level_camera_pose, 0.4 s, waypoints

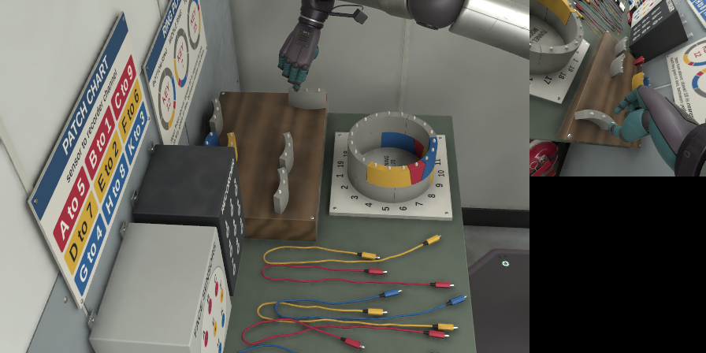R 12 988 1284, -17 98 13, -39 5 -92, 11, tips 15 29 124, 15 66 125, 6 44 74, -10 40 66, -22 39 59. Base. Camera 1064, -5 71 70, 100 7 0
R503747571483598513461505408011t500500500i500500500m500500500r500500500l500500500 B500500500

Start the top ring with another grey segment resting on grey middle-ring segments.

R503754571483598513460505408000t500511498i501490498m500500496r500501496l500500496
